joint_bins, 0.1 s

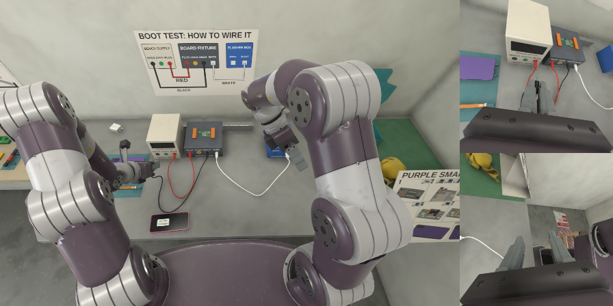R joints -14 16 25 93 155 -84 107, 346 -214 322, -43 -55 -72, -86 1 51, 49. L joints 26 46 4 130 132 45 14, 468 256 150, 65 -27 -71, -21 -96 18, 10. Torso joints 771. Base. Head -3 54. Camera 15 -2 837, 58 -3 -81, -5 -100 0

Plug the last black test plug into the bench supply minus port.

128 128 128 128 128 128 128 134 129 142 129 113 133 129 131 0 128 128 128 128 128 128
